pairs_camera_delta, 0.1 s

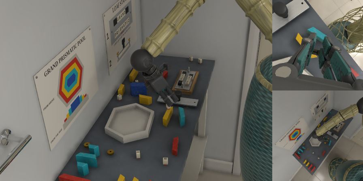R 141 34 1483, 52 64 57, 30 48 -82, 17. Base. Camera 1791, -5 -85 -52

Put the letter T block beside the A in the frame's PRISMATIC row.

position x=+25 y=-34 z=+52 rotation rx=+1.2 ry=+19.5 rz=+12.1 grip=-5 | base forward=+0 left=+0 turn_left=+0.0
